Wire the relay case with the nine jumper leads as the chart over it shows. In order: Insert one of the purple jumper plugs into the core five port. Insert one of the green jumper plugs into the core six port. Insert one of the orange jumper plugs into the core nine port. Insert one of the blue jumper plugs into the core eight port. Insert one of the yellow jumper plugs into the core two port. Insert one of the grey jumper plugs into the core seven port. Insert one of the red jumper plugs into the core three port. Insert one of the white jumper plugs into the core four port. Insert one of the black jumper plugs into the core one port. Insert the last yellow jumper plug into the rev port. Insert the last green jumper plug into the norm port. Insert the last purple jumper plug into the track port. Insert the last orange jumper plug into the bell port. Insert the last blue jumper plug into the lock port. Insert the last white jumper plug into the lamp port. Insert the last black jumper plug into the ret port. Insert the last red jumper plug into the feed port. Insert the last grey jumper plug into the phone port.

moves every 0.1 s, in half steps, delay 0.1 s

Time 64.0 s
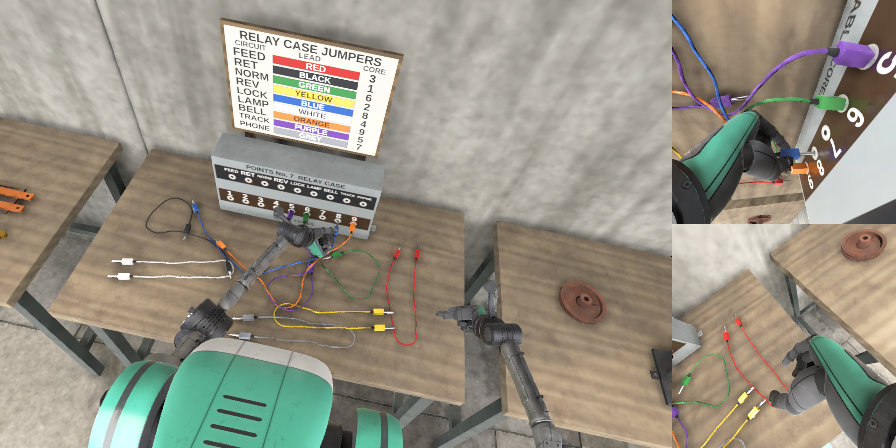C553 R606760372435567535574548546027t515518624i515576625m506543574r490540566l479539559e617699259 L532784447579519558512402515001t512465624i516442626m507455563r490458556l478458551e453749351

L506496523e523458516
L503496516
hold
L503498504
hold
Li509542475r499499500
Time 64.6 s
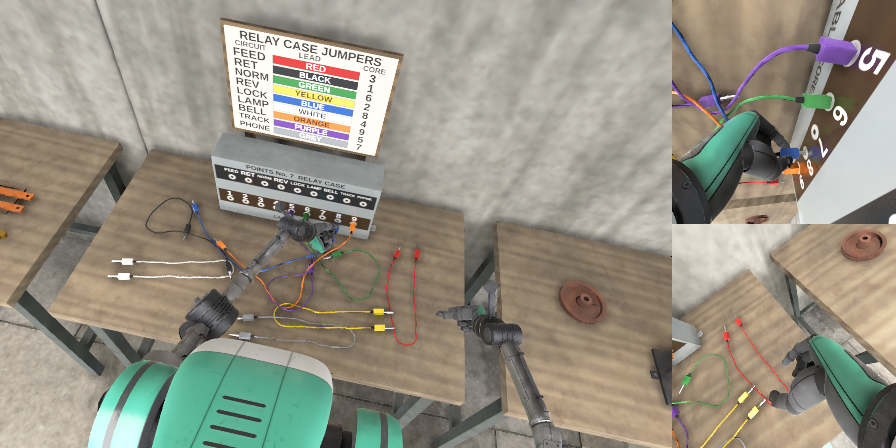C553 R606760372435567535574548546027t515518624i515576625m506543574r490540566l479539559e617699259 L532783451579519558513402516001t512464624i516441626m507455563r490458556l478458551e457741354

L503498504t506471487i506532484m500500502r500500501l500501501
L503498506t504491496i502511495m500500504r500501503l501501503
Lt503506500i499495499m500502508r500502508l501502507
L500496498t503508500i499493499m499501509r500501505l501501505e486502502
L492496477t503509501i499493499e456534494
L486496456t501505501m500500502r500500503l500500502e438556485
